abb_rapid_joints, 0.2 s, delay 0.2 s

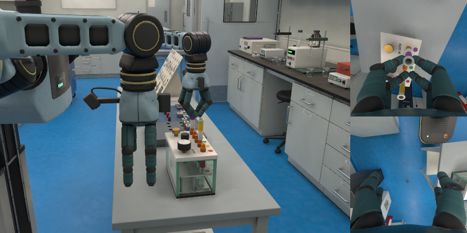R joints 22 109 -14 124 -71 88 117, 349 -384 279, 0 0 -100, 0 100 0, 112, tips 19 -66 131, 19 66 131, -19 66 131, -19 -66 131. L joints 95 26 -93 86 94 -90 -103, 506 78 218, 0 0 -100, 96 29 0, 10, tips 19 13 131, 19 -13 131, -19 -6 128, -19 8 128. Torso joints 729. Base. Camera 375 -918 540, 6 95 -32, 100 -7 0
T_ROB_R: MoveAbsJ [22.4,108.8,-14.5,123.6,-70.6,87.7,117.2], vmax, fine, tool0;
T_ROB_R: g_MoveTo 111.7;
T_ROB_R: Set_thumb [18.6,-65.8,131.2];
T_ROB_R: Set_index [18.6,65.7,131.2];
T_ROB_R: Set_middle [-18.6,65.7,131.2];
T_ROB_R: Set_ring [-18.6,-65.7,131.2];
T_ROB_L: MoveAbsJ [95.1,25.7,-92.8,86.2,94.4,-89.6,-102.8], vmax, fine, tool0;
T_ROB_L: g_MoveTo 9.9;
T_ROB_L: Set_thumb [18.6,12.8,131.1];
T_ROB_L: Set_index [18.6,-13.3,131.2];
T_ROB_L: Set_middle [-18.6,-6.3,128.5];
T_ROB_L: Set_ring [-18.6,8.0,128.5];
Set_torso [728.5];
Set_base [0.0,0.0,0.0];

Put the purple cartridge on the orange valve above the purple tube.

T_ROB_L: MoveAbsJ [95.1,25.8,-92.8,86.3,94.3,-89.5,-102.8], vmax, fine, tool0;
T_ROB_L: g_MoveTo 26.2;
T_ROB_L: Set_thumb [18.6,21.4,131.2];
T_ROB_L: Set_index [18.6,-21.8,131.4];
T_ROB_L: Set_middle [-18.6,-17.5,130.0];
T_ROB_L: Set_ring [-18.6,17.8,130.0];
